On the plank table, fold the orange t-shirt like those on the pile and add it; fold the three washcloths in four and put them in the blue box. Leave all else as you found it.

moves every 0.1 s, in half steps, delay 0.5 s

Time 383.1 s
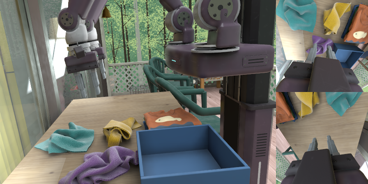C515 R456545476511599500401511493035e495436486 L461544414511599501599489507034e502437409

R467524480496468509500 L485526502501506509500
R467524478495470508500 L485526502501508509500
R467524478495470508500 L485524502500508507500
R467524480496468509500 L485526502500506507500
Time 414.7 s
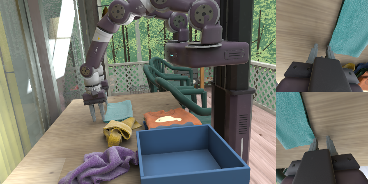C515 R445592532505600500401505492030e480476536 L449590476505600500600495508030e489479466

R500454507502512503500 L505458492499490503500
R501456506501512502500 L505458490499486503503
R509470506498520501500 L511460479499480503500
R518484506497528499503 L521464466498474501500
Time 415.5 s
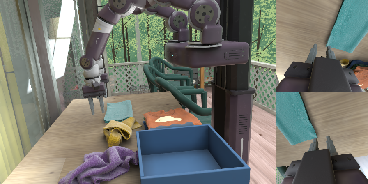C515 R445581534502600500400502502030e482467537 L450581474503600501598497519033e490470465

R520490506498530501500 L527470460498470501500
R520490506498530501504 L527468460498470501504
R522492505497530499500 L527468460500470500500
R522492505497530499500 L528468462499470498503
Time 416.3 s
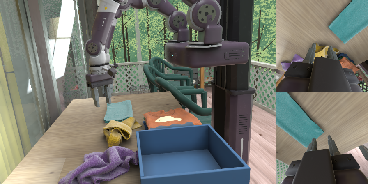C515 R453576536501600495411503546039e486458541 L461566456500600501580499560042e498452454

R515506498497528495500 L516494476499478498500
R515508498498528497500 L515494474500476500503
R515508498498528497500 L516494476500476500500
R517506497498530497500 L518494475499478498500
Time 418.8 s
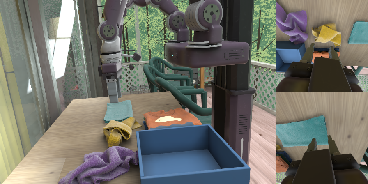C515 R468580535500599485492515599042e490457544 L478554429500600500509500600051e512438437

R500518500
R501518502
R503516501
R502510499
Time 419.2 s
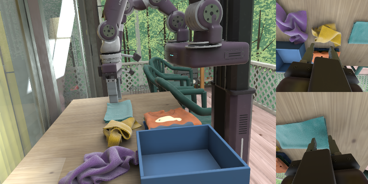C515 R468587535502598480492520598042e489464546 L478554429500600500509500600051e512438437

hold
hold
hold
R501502502
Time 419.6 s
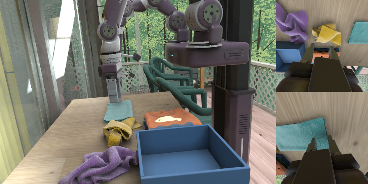C515 R468590535502598480492520598042e488467546 L478554429500600500509500600051e512438437

R501504502
hold
R502504499
R502506499
hold
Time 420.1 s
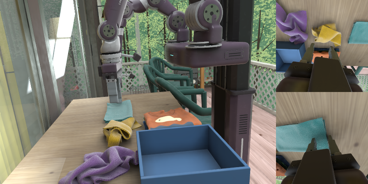C515 R468592535501598480492520598042e488469546 L478554429500600500509500600051e512438437

R500504500
R500506500
R502506499500500500495
R502504499
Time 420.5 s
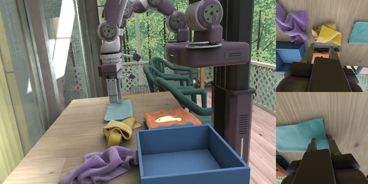C515 R468592535501598480492520598042e488469546 L478554429500600500509500600051e512438437

R502506496500500500492
R501504494
R501502494500500500496
R501504494
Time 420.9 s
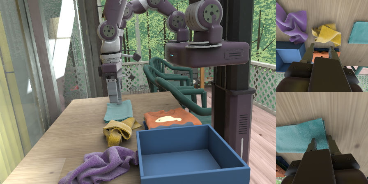C515 R468593535501598480492520598042e487470546 L478554429500600500509500600051e512438437

R501504494500500500494
R504504495
R504504495500500500495
R503504493
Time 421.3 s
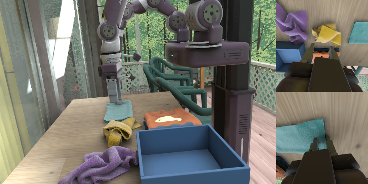C515 R468594534501598481492519598025e487470545 L478554429500600500509500600051e512438437

R502506496500500500495
R502506496
R502504496500500500494
R501504494
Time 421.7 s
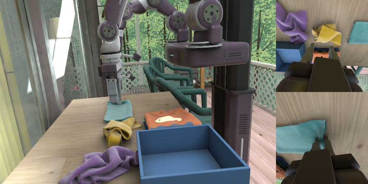C515 R468594533501598481492519598015e487471545 L478554429500600500509500600051e512438437

R501506494500500500495
R503506493500500500495
R504504495500500500495
hold
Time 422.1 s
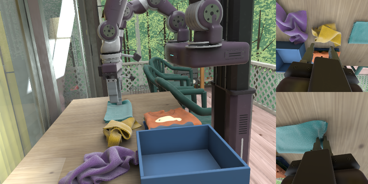C515 R468594532501598480492520598010e488471544 L478554429500600500509500600051e512438437

hold
hold
R502506499
hold
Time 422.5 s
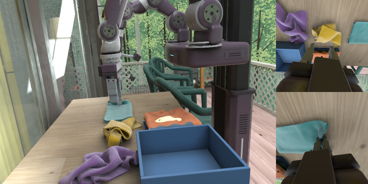C515 R468594531501598480492520598009e488471543 L478554429500600500509500600051e512438437

hold
R500494500
R503488501
R503484501502498499500
R502482499
R502480499
R501476497
R502474496
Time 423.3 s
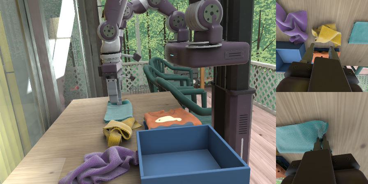C515 R468593531501598480492520598009e488470543 L478554429500600500509500600051e512438437

R503474493
R501476494
R501476494
R502476492502500499500
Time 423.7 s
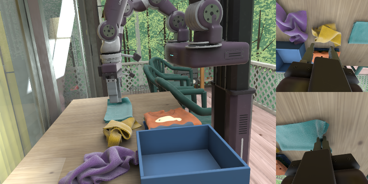C515 R468589531502598481492519598008e488466543 L478554429500600500509500600051e512438437

R504478488503500498500
R505480485503500498500
R502480485503500498500
R501478486504500495500
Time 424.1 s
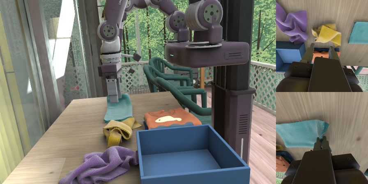C515 R468583530502598481491519598008e490460542 L478554429500600500509500600051e512438437

R503480486
hold
hold
R503500501
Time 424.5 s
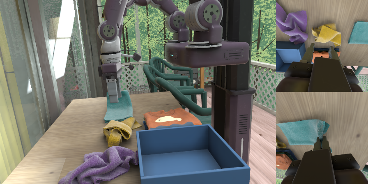C515 R469578527503598483492517598008e490455539 L478554429500600500509500600051e512438437

hold
hold
hold
R500502500
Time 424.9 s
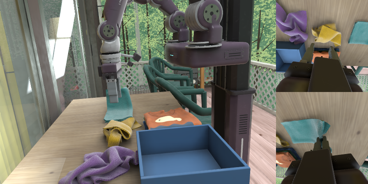C515 R469574524505599485492516598008e491452537 L478554429500600500509500600051e512438437

R502500499502500499500
R503492489504498500500
R504484479509500499500
R503482475510500501500
R503482475509500499500
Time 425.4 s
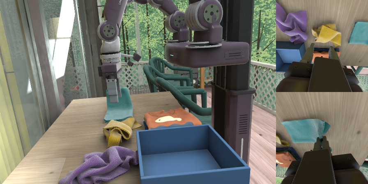C515 R469573524505599484492516598008e491452537 L478554429500600500509500600051e512438437

R501480476509500499500
R504482476511498498500
R506488475511498498500
R504494476509500499500
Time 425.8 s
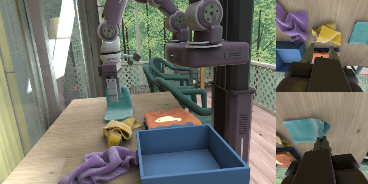C515 R469571521505599489492511599008e491450534 L478554429500600500509500600051e512438437

R503496475509500499500
R503496475509500499500
R503498475510500501500
R504498476510500501500
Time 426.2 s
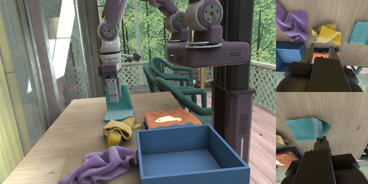C515 R469567516506600496491504600008e493446527 L478554429500600500509500600051e512438437

R504496476509498499500
R503496475509498499500
R503502475510500501500
R504508472511500503500
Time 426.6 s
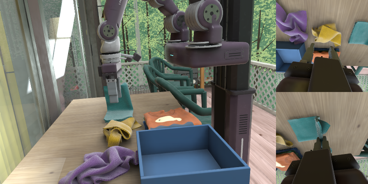C515 R470566510506600503492498600008e495446521 L478554429500600500509500600051e512438437

R504510472513500502500
R503510470513500502500
R503510470511498503500
R505512471510498501500
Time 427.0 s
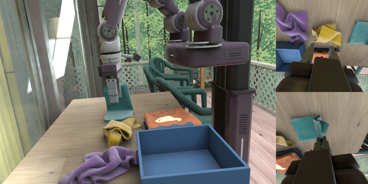C515 R470565504506599510491490599008e497447515 L478554429500600500509500600051e512438437

R506514475510500501500
R504516479510500501500
R502518480510500501500
R502518480508500502500
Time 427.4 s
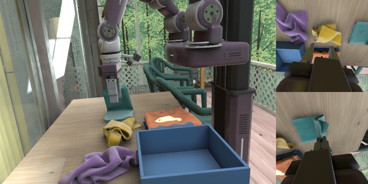C515 R471567498505598519491481598008e498450508 L478554429500600500509500600051e512438437

R503518482508500502500
R504516483508498502500
R503510489
hold
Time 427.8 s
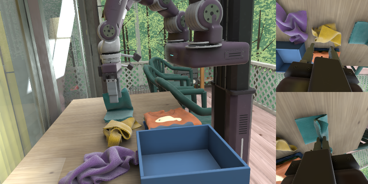C515 R472570492505596527491473596008e499456501 L478554429500600500509500600051e512438437

hold
hold
R503502501502500499500
hold
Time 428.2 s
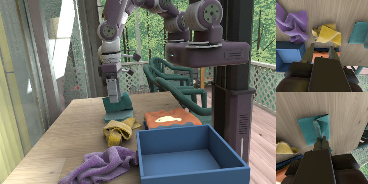C515 R472573488504594533491467594008e499462496 L478554428500600500509500600051e512438437

hold
R500502500 L502500499
R501510494502500503500 L505498490
R503518489507500507500 L505498478
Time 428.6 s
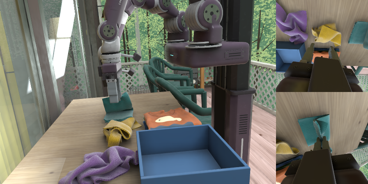C515 R472573488504594533491467594008e500462495 L478554429500600500509500600051e512438437

R503520486510498508500 L507500472
R503520486510498508500 L508500471
R501520486508500509500 L508498471
R502522487508500509500 L507498472
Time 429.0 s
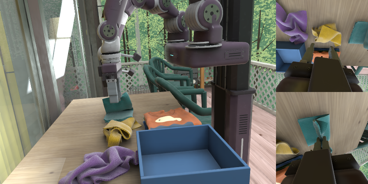C515 R472574488504594534491467594008e499463495 L478554428500600500509500600051e512438437

R503520489507498507500 L508498474
R502518492506498506500 L507500477
R502518492506498506500 L508500479
R502520492506498506500 L508500479
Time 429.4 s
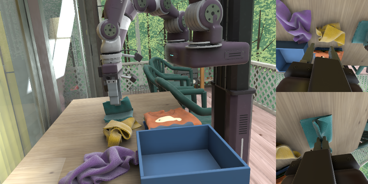C515 R472578484498592540492460591008e501468491 L479554422500600500509500600051e513437434

R502518492505498504500 L506498480
R502516492503500505500 L507498481
R502512496502500503500 L504500488
hold
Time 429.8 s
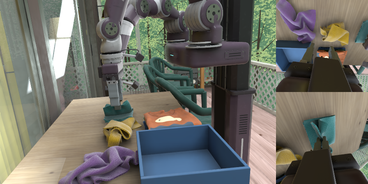C515 R472582482494589545494455589008e503474487 L480553416500600500509500600051e514437430

L501500502
hold
hold
hold
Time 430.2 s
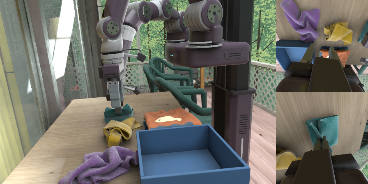C515 R473585480490587548495452587008e504479484 L482553412500600500509500600051e515437428

hold
R499502503 L500500504
hold
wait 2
R504504495498500501500
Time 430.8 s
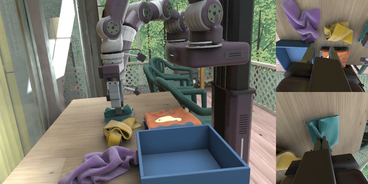C515 R473586480490587548495451587008e505480484 L481553411500600500509500600051e515437428

R504510488494500501500
R503512486493498500500
R504510488493498500510
R503506493491500501503
R502502496490500499507
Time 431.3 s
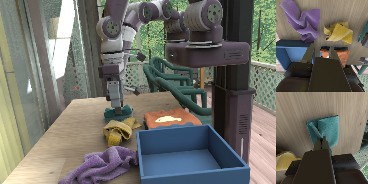C515 R472586480490587548495451587008e504480484 L481553412500600500509500600051e515437428

R503500501491500496500
R503500501491500496515
R503502501490500499500
R503502498490500499500
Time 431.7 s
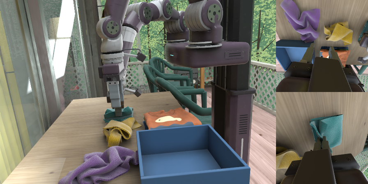C515 R473588477490589544494455589015e505481484 L481553412500600500509500600051e515437428

R505502490485500495500
R508506483480500494500
R506506480477500493500
R507506477477500493500
